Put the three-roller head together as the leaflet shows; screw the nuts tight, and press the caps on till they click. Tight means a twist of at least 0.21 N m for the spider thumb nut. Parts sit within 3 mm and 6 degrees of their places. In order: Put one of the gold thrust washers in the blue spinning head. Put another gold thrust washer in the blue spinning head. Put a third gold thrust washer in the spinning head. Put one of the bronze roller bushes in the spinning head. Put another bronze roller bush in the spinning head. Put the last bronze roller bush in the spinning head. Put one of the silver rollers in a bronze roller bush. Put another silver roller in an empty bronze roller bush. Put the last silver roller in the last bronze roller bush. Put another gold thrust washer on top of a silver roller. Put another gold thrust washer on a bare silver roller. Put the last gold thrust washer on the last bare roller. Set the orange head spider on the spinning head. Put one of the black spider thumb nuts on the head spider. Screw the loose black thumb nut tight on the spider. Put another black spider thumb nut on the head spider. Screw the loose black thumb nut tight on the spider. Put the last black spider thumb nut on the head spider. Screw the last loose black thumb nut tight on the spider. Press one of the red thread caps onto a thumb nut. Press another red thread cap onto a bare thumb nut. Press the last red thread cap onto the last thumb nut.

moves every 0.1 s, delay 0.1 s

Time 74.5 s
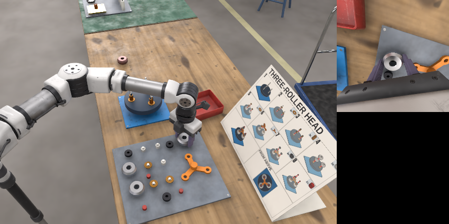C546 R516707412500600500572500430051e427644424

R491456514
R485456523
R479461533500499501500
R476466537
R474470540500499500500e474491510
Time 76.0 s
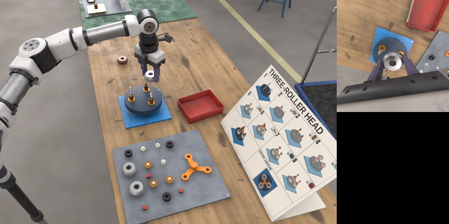C546 R483673463501600499576499435051e399628433

R490499516
R495499507
hold
hold
hold
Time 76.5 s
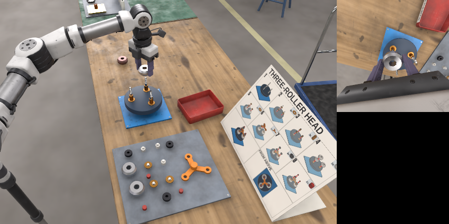C546 R479673471501600499576499435051e397628434

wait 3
R500507500
R500514499
R500517499
R500514500
R499515501
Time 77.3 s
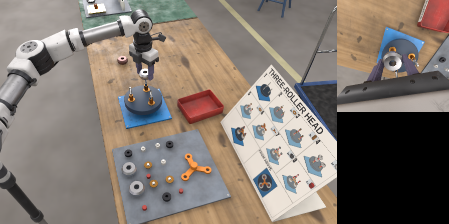C546 R479678471501600499576499435051e397630434

R499518500
R500518500
R500517500
R500518500
R500521500
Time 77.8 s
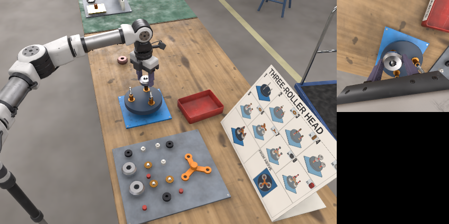C546 R479687471501600499576499435051e396634435

R500519500
R500515500
R500508500
hold
hold
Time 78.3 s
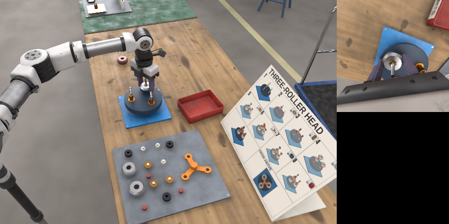C546 R479695471501600499576499435051e396639435

hold
R499499500500500500514
R499500500500500500509
hold
R500499500
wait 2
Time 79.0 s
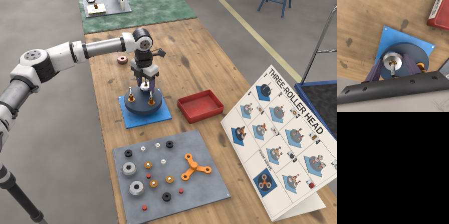C546 R479695471501600499576499435060e396639435

R500496499
R500488500
R500474500
R500461499
R499456490
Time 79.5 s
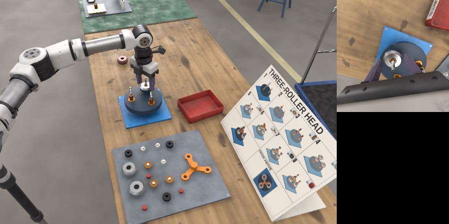C546 R478690471501600499576499435060e396636435

R498458477
R496469462
R495483452
R494495447500501501500
R494503445e486505502
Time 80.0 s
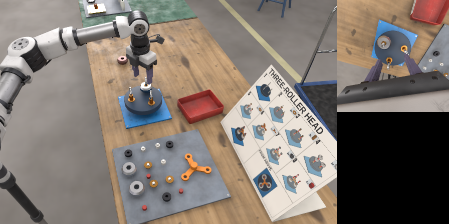C546 R477673458501600500576499435060e390627434

R494508444e489508502
R494512445499501500500e490507501
R494516446499502500500
R495518447499502500500
R495521448
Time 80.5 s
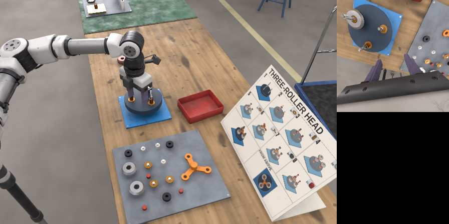C546 R474677430500600500574500433060e384629435

R495523449499501500500
R495524449
R495524449499502500500
R494524450
R494524450
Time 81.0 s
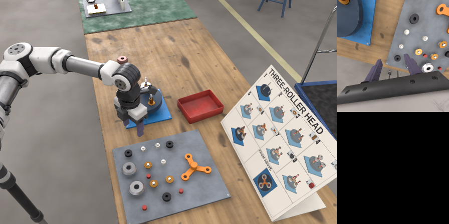C546 R471688405500600500573500432060e386634435

R495522453
R496519459e518512499
R497515469500501500500
R498510479
R499506488
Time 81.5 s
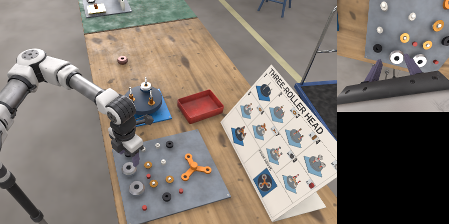C546 R468698383500600500572500431060e394639435

hold
hold
hold
R500500500
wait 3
R500506500
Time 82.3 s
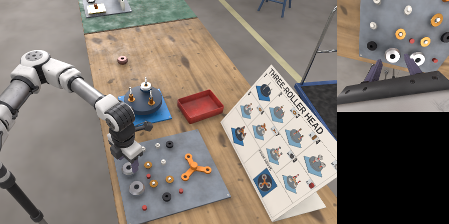C546 R468700380500600500572500430060e396639435

R500513500
R500519500
R500521500
R500518500
R500513500
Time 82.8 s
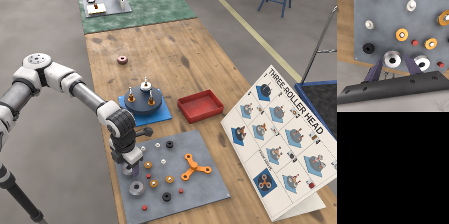C546 R468707380500600500572500430060e396642435

R500506500
R500503500
hold
R500500500500500500479
hold
hold
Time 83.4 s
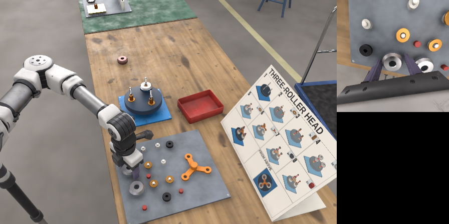C546 R468710380500600500572500430060e396644435

hold
hold
hold
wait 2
R500493500
R500485501
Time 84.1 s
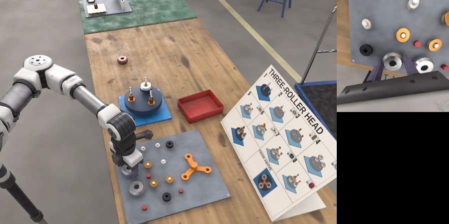C546 R468710380500600500572500430051e396644435

R500472503
R500462507
R499459521
R498462535e477485502
R497470547e474492501
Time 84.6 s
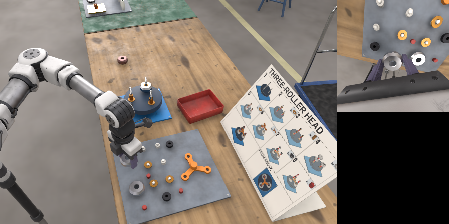C546 R468696384500600500572500430051e393637435

R497476551
R497480553
R497480554
R497480554
R497480554
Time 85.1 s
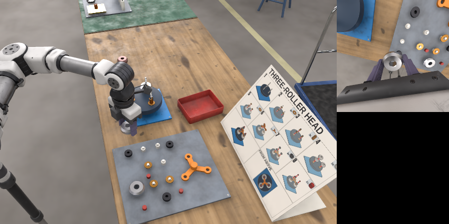C546 R467684409500600499572500430051e381633435

R497481554
R497483554
R497486555
R497488554
R497492549
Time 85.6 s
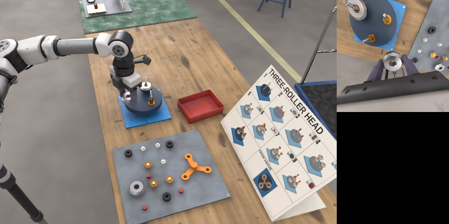C546 R465675436500600499572500430051e376630435

R497495542
R498497531
R499498520
R500499509
hold
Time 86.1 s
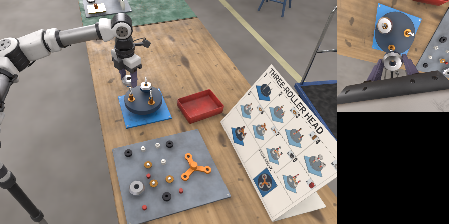C546 R464673455500600499572500430051e377629435

hold
hold
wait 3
R500506499
R500514499
R499517500
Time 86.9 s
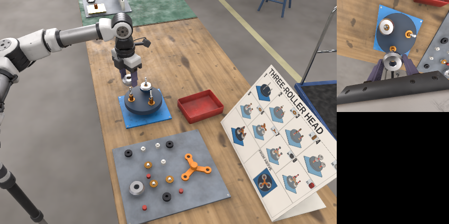C546 R464674456500600500572500430051e378629435

R499515500
R500515500
R500518500
R500518500
R500518500
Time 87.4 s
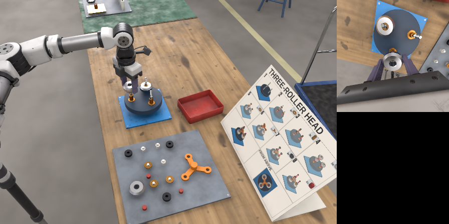C546 R464683455500600500572500430051e377634435

R500518500
R499521500
R500519500
R500515500
R500508500
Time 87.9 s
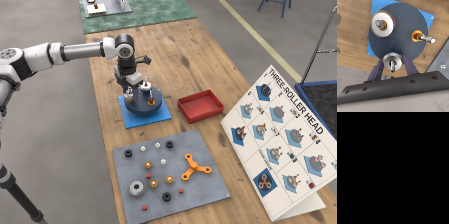C546 R464693455500600500572500430051e376639435

hold
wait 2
R500499500500500500514
R500500500500500500509
hold
hold
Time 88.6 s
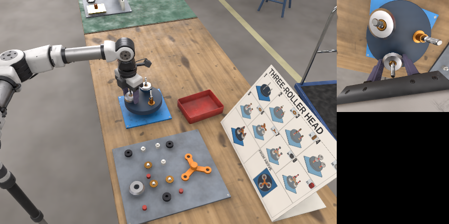C546 R464696456500600500572500430051e376640435

hold
hold
R500495500
R500486500
R500473499
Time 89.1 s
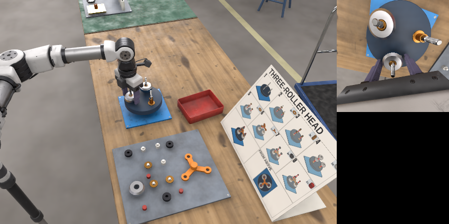C546 R464695455500600500572500430060e376639435

R500460499
R501454491
R503456478
R505471463
R506489453e502497500
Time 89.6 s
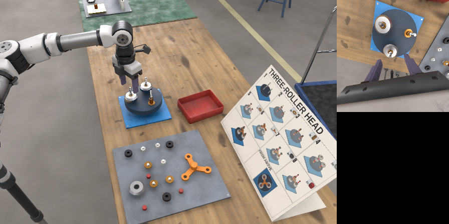C546 R465677452500600500572500430060e377630435

R507505447
R508512445
R508516445
R507518446
R507519447
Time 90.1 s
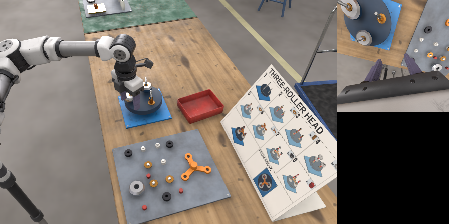C546 R468677426500600500572500430060e379630435

R507519447
R507518446
R507518446
R507519446
R508519447
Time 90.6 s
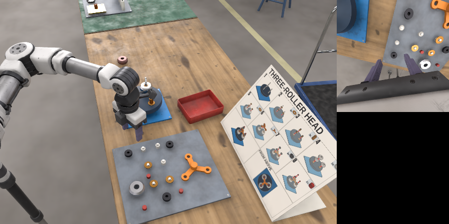C546 R471687399500600500572500430060e389633435

R508519447
R508518447
R506517450
R506514456e533510492
R504511466
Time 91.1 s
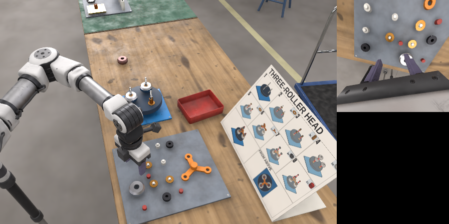C546 R474696373499600500572501430060e407636432

R503508476
R502504487
R501502494
hold
hold
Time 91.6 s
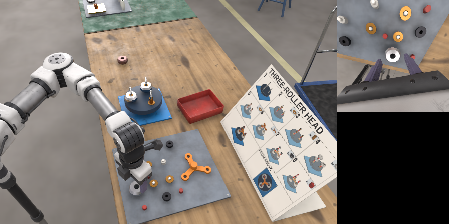C546 R476700362499600500572500430060e416639429

hold
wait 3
R500506500
R500513500
R500520501
R500521501
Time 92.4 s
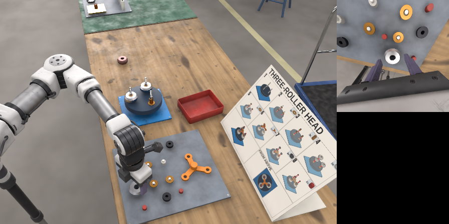C546 R476703362500600500572500430060e416640429

R500518501
R500513500
hold
R500502500
R500500500
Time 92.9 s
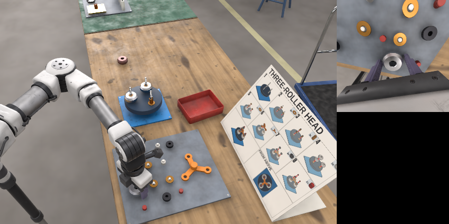C546 R476710362500600500572500430060e416643429

R500500500500500500479
hold
hold
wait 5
R500493500
R500485501
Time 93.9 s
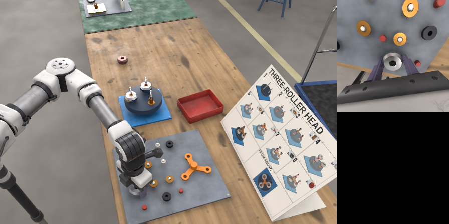C546 R476710362500600500572500430051e416643429

R500472503
R501462508
R502460522
R503464537e475486508
R504473549e471491508
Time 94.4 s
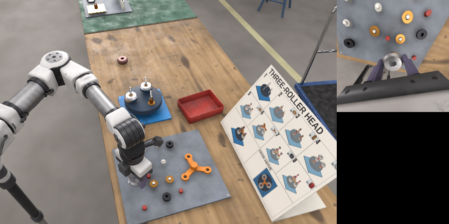C546 R476696366500600500572500430051e413636430

R505479553e472494507
R505483555
R505483555
R505483556
R505483555
